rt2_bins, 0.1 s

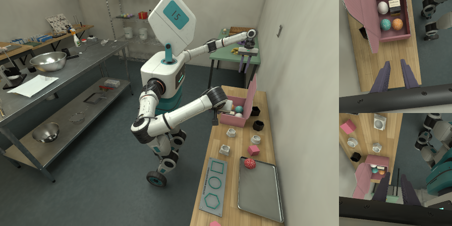R 396 -228 300, -1 64 -76, -100 -1 0, 30. L 528 369 254, -1 -21 -98, -100 0 1, 30. Base. Camera 412 -918 852, -27 71 -65, 94 34 -3

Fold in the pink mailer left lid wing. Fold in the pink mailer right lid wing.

0 145 140 121 128 128 128 196 143 119 130 128 128 128 196 128 128 128
